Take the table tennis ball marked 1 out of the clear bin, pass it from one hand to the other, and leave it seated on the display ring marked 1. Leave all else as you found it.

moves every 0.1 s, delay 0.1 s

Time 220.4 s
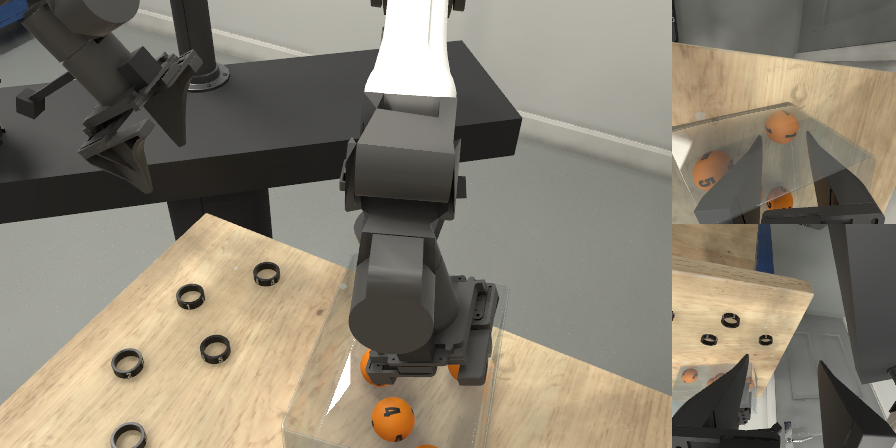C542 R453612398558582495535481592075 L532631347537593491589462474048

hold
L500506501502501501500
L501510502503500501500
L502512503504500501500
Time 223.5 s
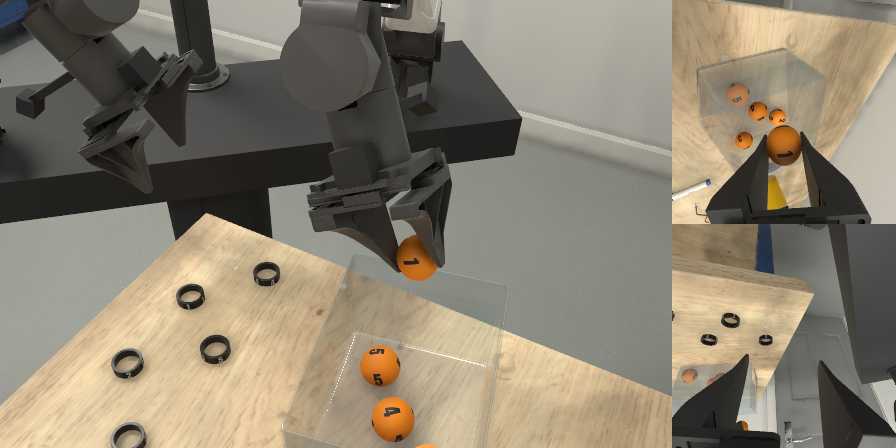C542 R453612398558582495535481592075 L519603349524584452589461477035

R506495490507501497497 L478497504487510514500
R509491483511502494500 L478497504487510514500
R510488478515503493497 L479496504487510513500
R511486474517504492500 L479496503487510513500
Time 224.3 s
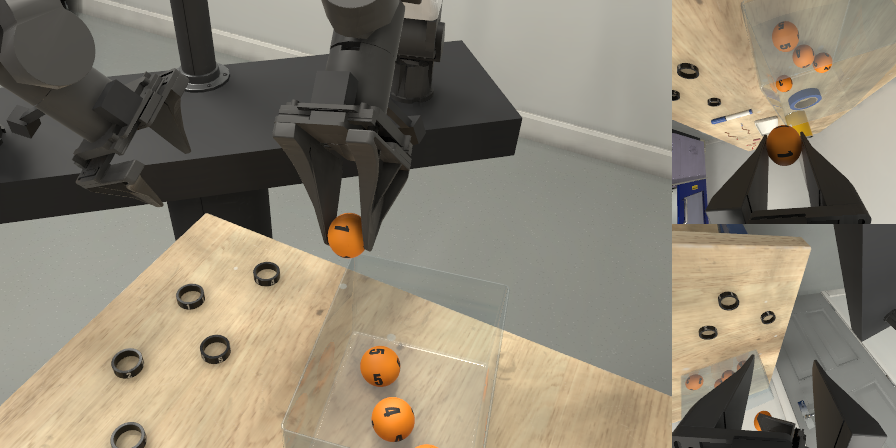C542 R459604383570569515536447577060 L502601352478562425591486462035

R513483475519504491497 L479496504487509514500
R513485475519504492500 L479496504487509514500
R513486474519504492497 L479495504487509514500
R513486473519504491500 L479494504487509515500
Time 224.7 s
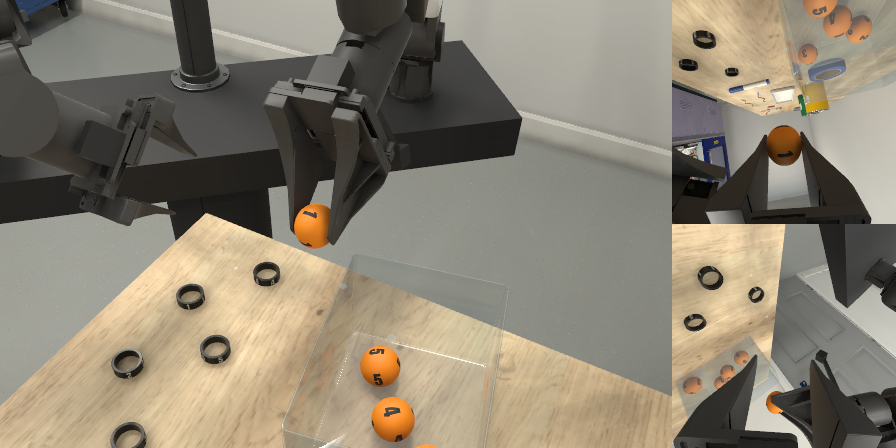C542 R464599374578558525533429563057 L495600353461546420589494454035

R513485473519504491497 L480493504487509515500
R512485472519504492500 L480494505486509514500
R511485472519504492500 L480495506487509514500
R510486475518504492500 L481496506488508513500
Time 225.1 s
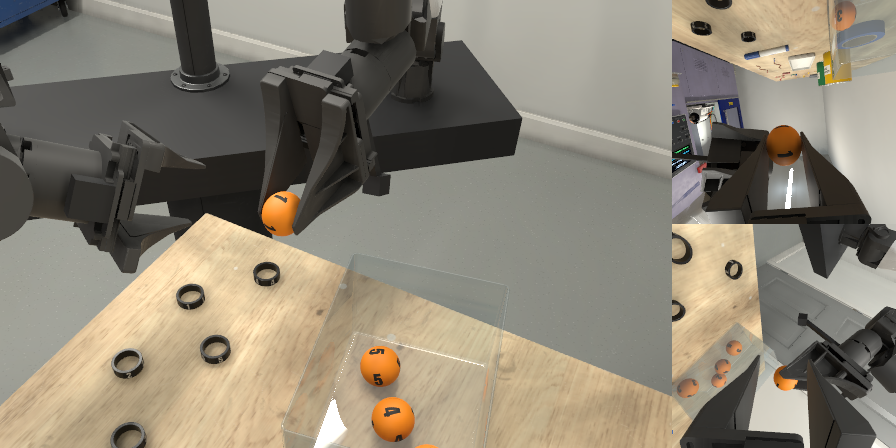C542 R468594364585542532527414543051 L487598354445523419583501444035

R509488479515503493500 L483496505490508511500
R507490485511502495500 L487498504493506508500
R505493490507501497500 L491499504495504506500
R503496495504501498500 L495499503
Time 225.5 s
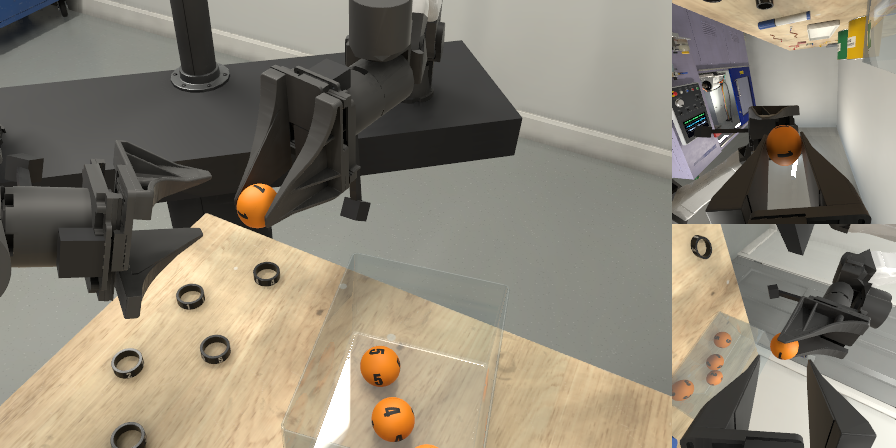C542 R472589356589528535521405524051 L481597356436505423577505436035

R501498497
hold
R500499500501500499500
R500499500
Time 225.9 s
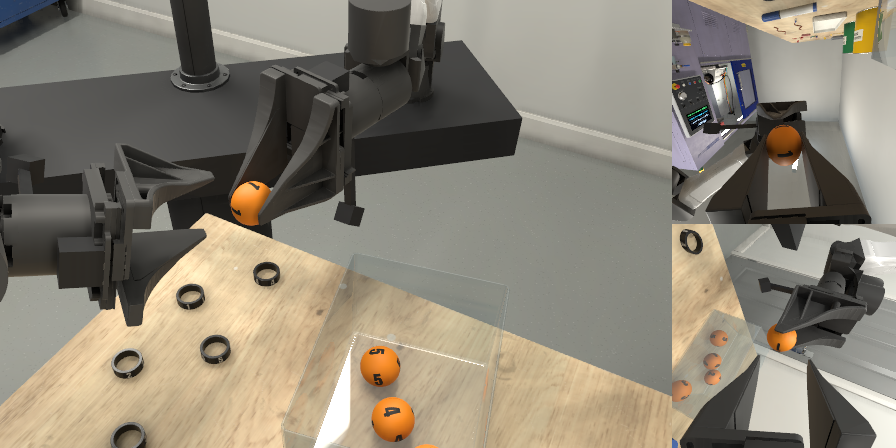C542 R472588354590526535520404522051 L480597357435501424576505435035

hold
R501500501
R509504504502499499500
R516508508502498498500
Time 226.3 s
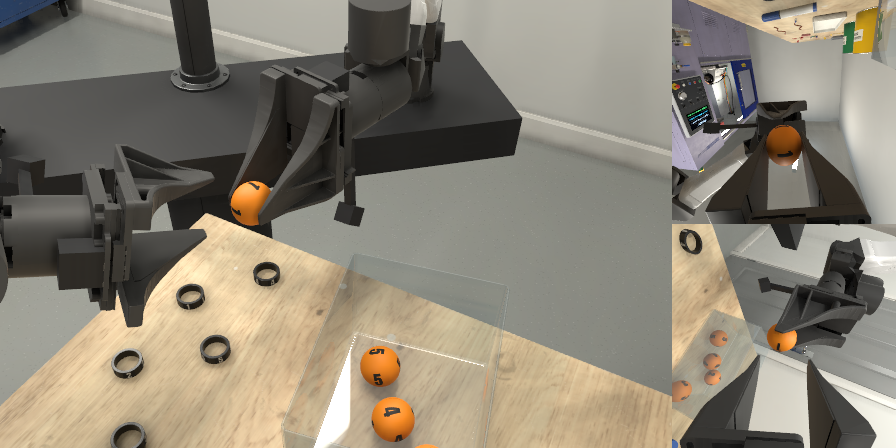C542 R473589354590526535519404521051 L480597357435501424576505435035

R521510513502498498500
R521511516502498499497
R517508515
R513505512500500500497
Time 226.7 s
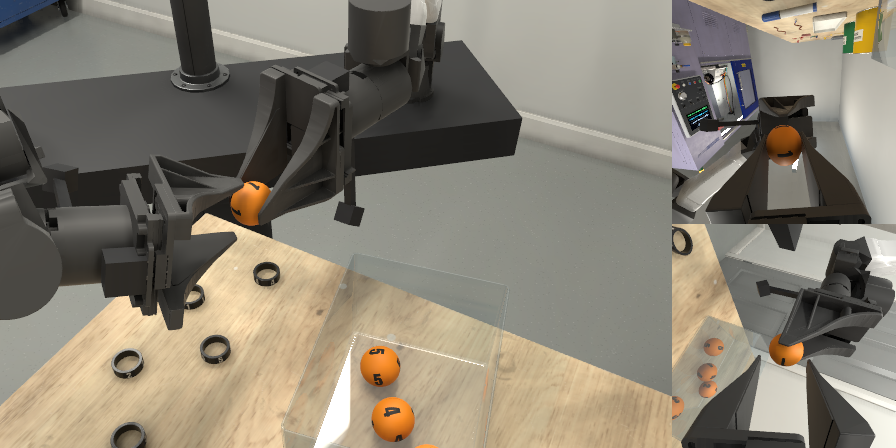C542 R479592358589524538517403519048 L480597357435501424576505435035

R508502508
R504501503500500500497
hold
R501499499500500500497
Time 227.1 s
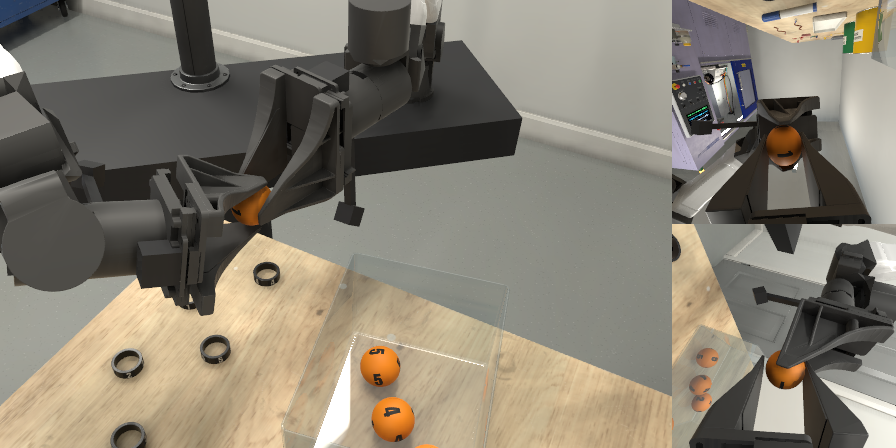C542 R483594362589523539517403519042 L480597357435501424576505435035

hold
R500500500500501500497
hold
R500501500500500501497
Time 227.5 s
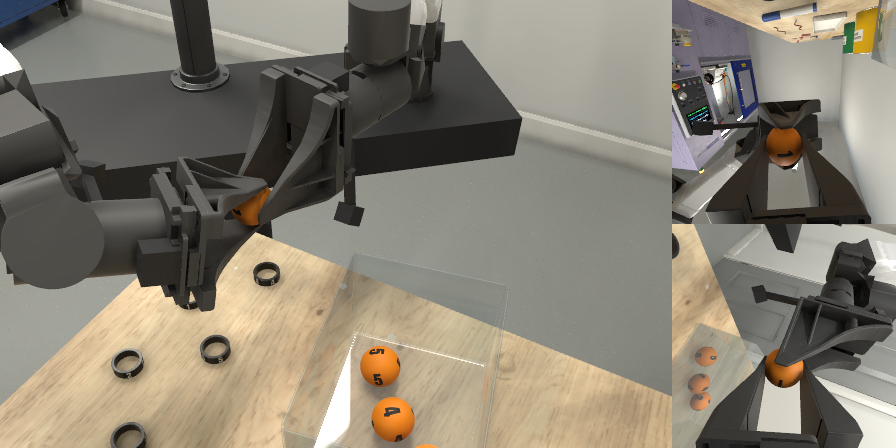C542 R483594361589523538517403519036 L480597357435501424576506435035

hold
hold
R500501500500500500496 L499500501500501500512
R500501500500500500509
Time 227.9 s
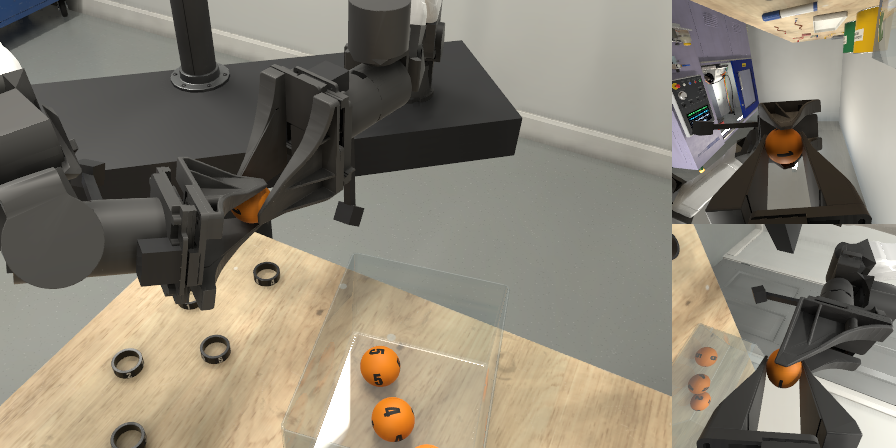C542 R483593362589523539517403519035 L480597357435501424576506435035

R500501500500500500497
R500501500500500500509
L500500501
L506498508
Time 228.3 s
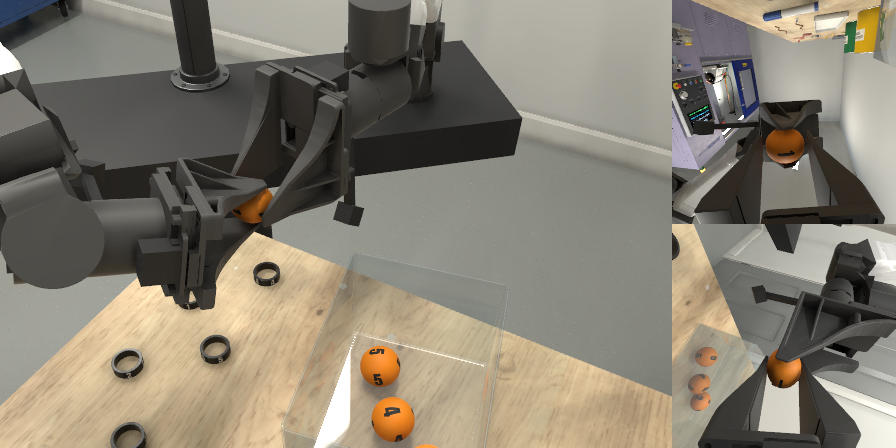C542 R483593362589523538517403519034 L480597357435501424576505435048

L513495516501500500500
L521494521505497498500
R500501500 L526495521511494495500
R498505501497500502500 L526499517515492492500
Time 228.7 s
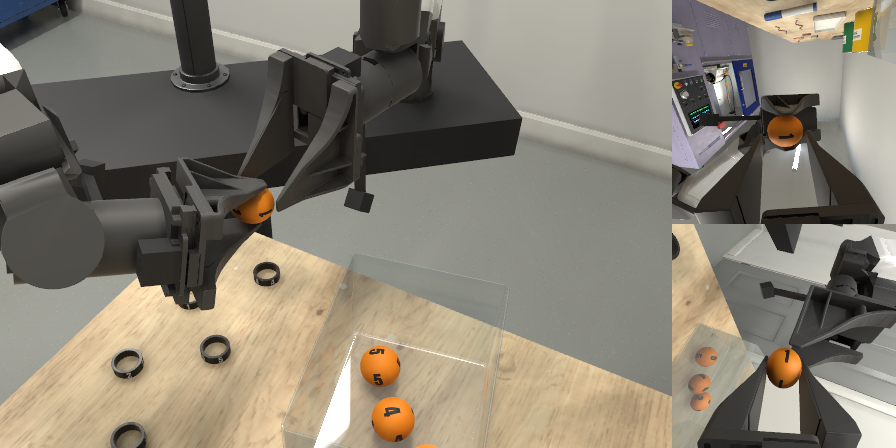C542 R483593362589523538517403519034 L484595361436503423577506436048

R496509503494500505500 L524502511517491491500
R491515505490501509500 L522503507518491491500
R487518507486501511500 L520501506518490491527
R485520509484500512500 L519501506518490490500
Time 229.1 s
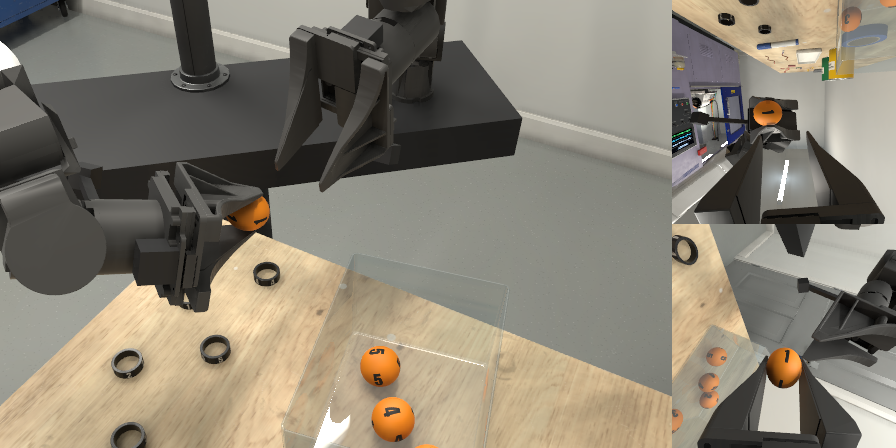C542 R481597363588531536523406525034 L493595366446525420584510446048

R485522510484500512500 L519500505517490490500
R485522509484500513500 L519501505517491491500
R485521508484500513500 L519501506517491491500
R485520507483500513500 L518502506517491491500
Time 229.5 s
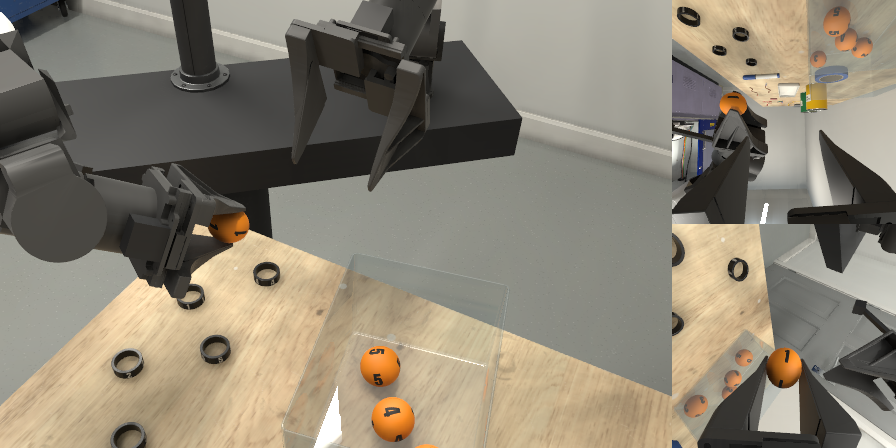C542 R476605366582551528537418543034 L500595368460549422591510460075

R485520508483500513500 L519502506517490490500
R486520507483500513500 L519501506517490491500
R487521507483500512500 L519500506517490491500
R487521506483500512500 L517499507516491492500
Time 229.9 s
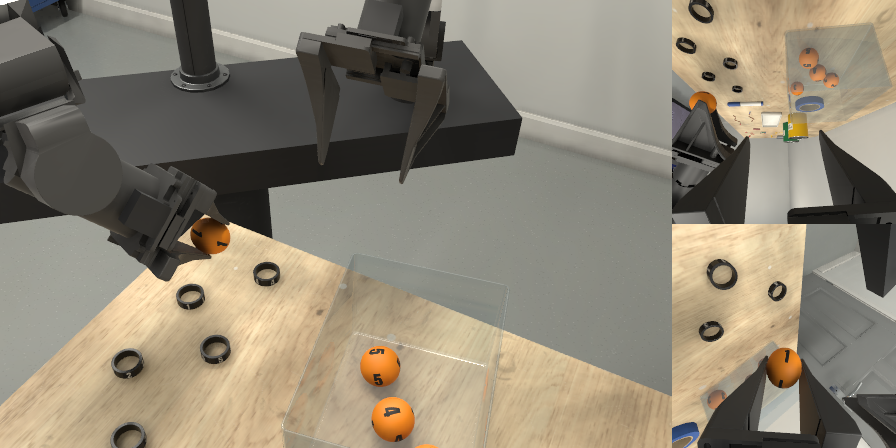C542 R470612369571569515549436559034 L507596370477569431596506473075

R486520506483500513500 L515500507514492493500
R487519505483500513500 L511500505511494495500
R488520505483499513500 L508500503507496497500
R489520504483499512500 L505500501504497498500
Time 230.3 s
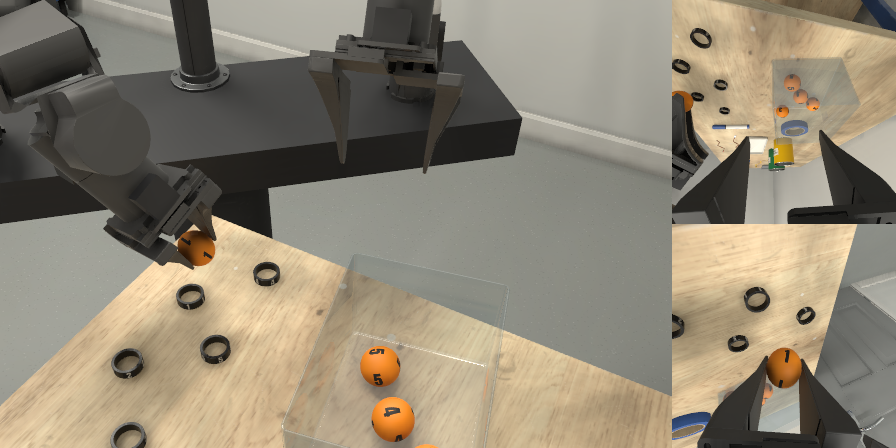C542 R465620372559581499558458570034 L513595372490582443599501483075

R490519502483500512500
R492517501485500511500
R494515499487500509500
R496511499490499506500
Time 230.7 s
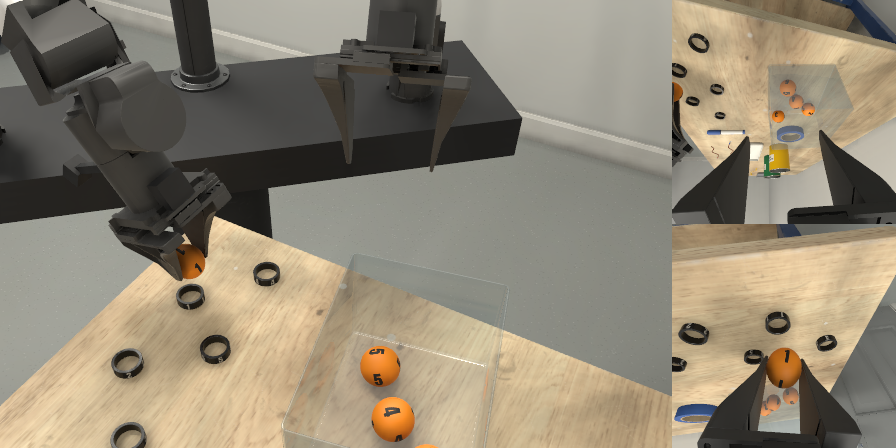C542 R462628373545588482563483576034 L514595372492584446599500485075

R498507499493499504500
hold
R500502499498500501500
R500501499
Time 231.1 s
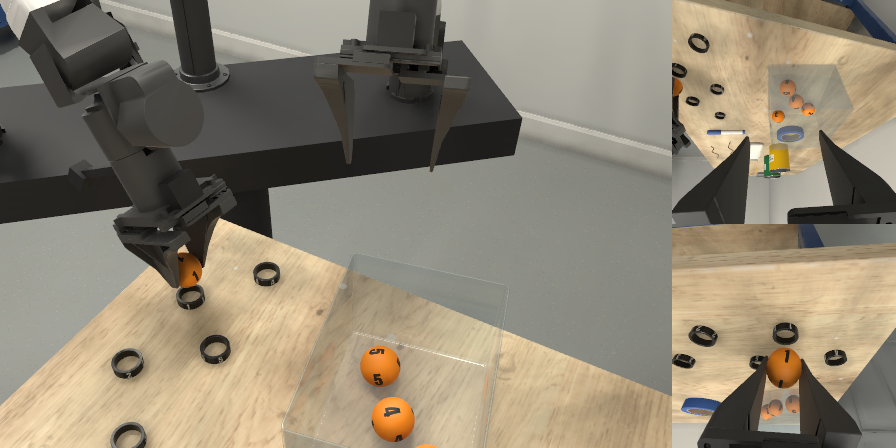C542 R460631373540588474563494577034 L514595372492584446599500485075

hold
R500502499
R500507500
R500512500
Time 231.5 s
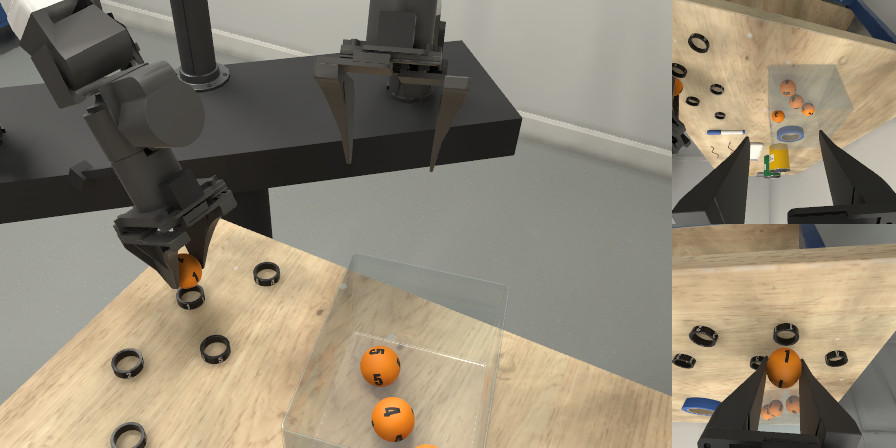C542 R460631373539588474563494577034 L514595372492584446599500485075

R501515500
R501515500
R501510500
hold
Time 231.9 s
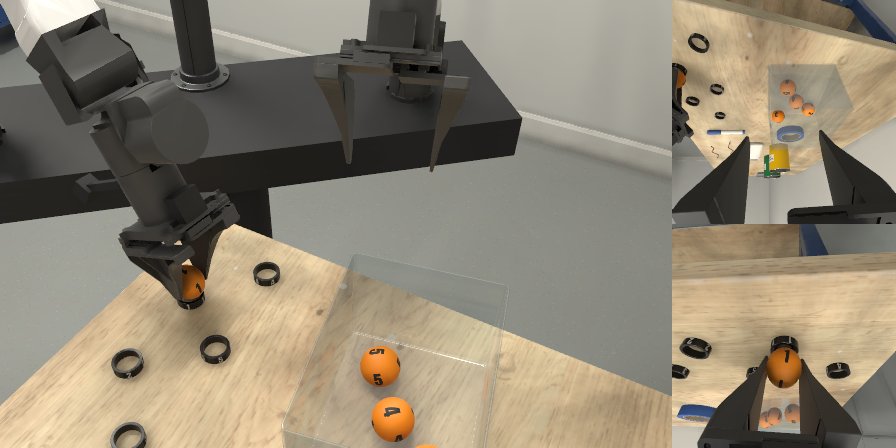C542 R461636374539588474563494577034 L514595372492584446599500485075

hold
hold
R500502499500500500522
hold
hold
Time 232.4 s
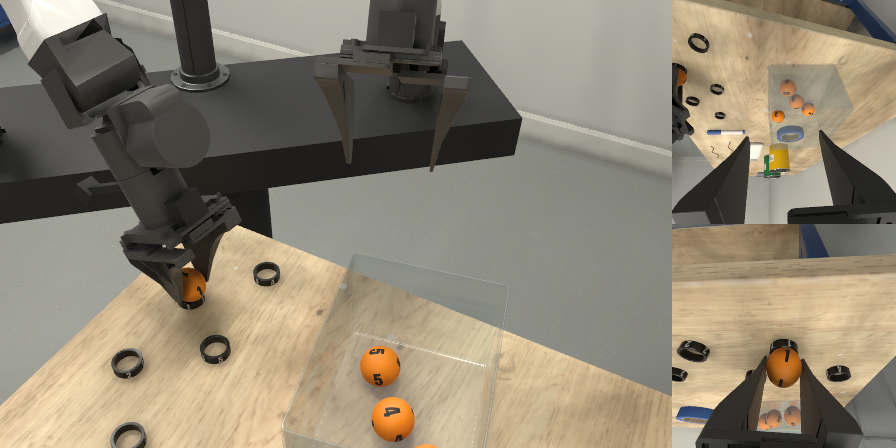C542 R461637374539588474563494577047 L514595372492584446599500485075

hold
R500495500
R497485501
R494473503
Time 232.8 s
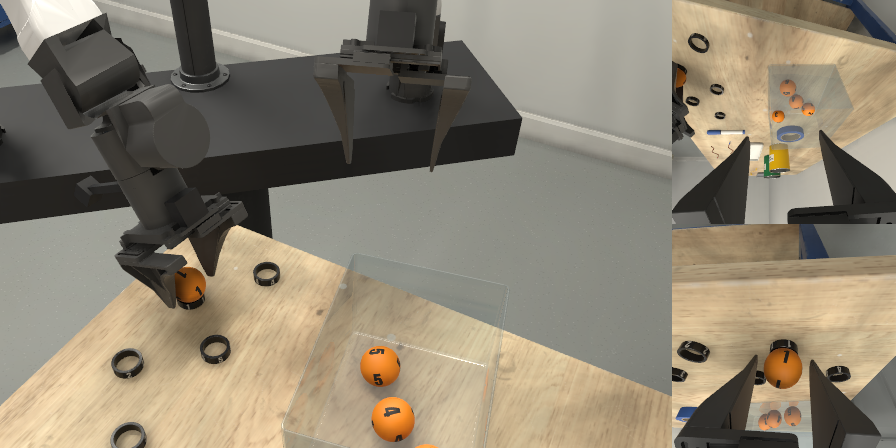C542 R460636374539588474563494577056 L514595372492584446599500485075

R492463506
R488460508500500500519
R485461509
R486468510500500501500
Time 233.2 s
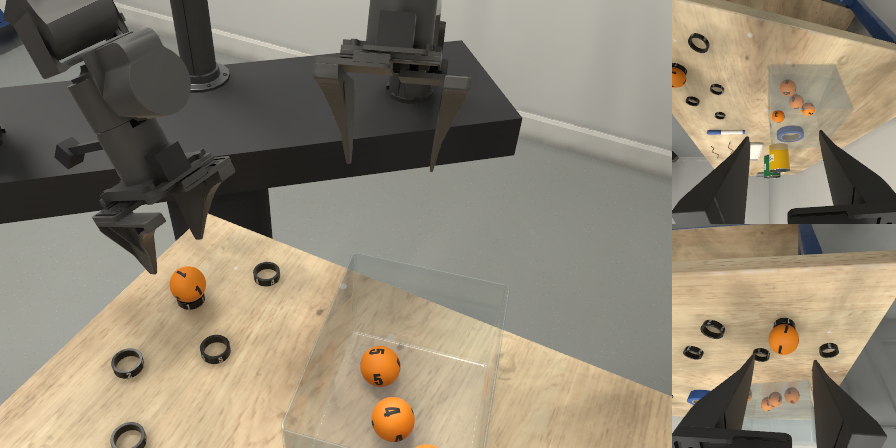C542 R457623376540588474563494577073 L514595372492584446599500485075

R488477508
R491486505
hold
R498497501
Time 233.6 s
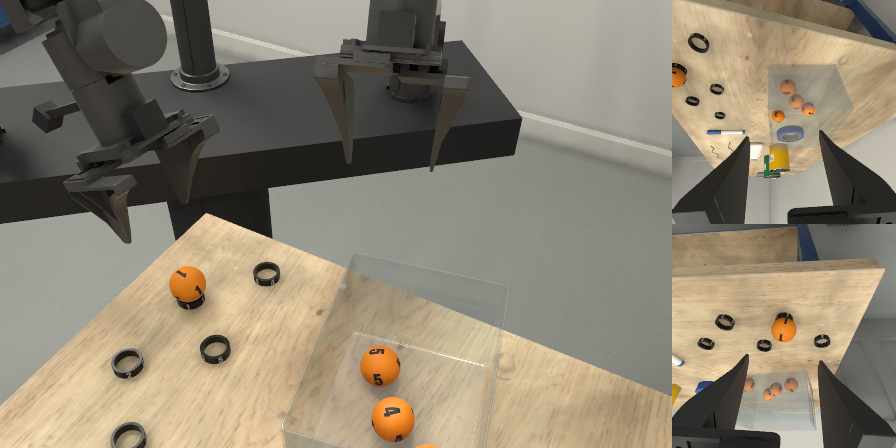C542 R453615379539588474563494577075 L514595372492584446599500485075

hold
hold
hold
hold
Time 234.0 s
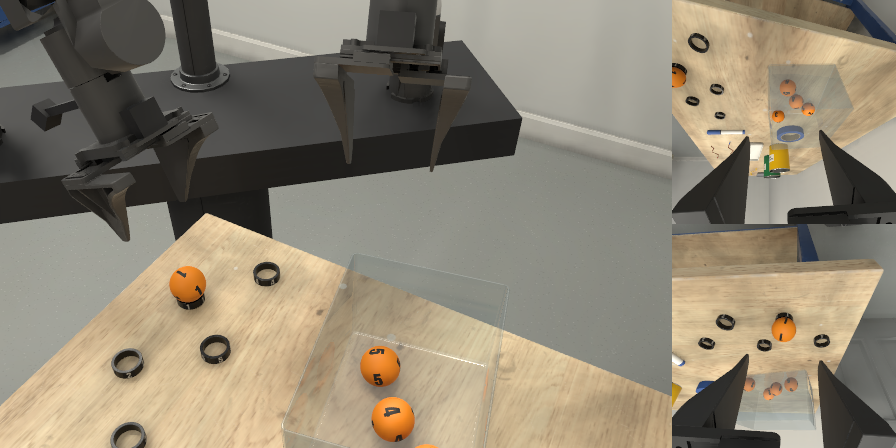C542 R453615379539588474563494577075 L514595372492584446599500485075

hold
hold
hold
hold
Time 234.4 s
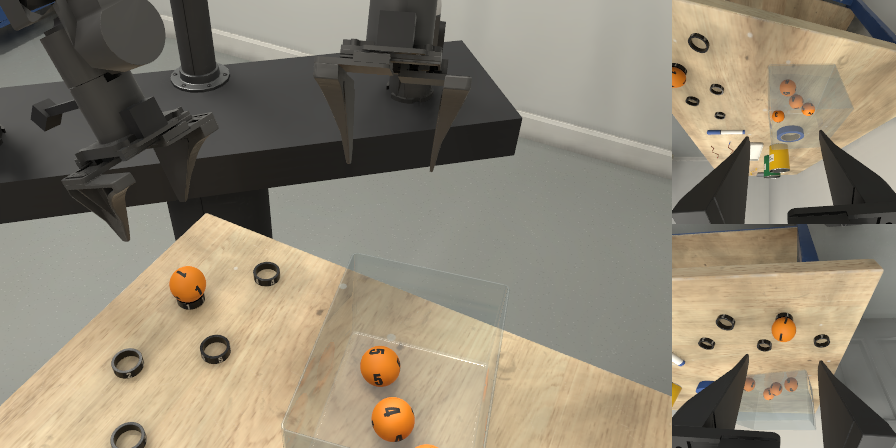C542 R453615379539588474563494577075 L514595372492584446599500485075

done
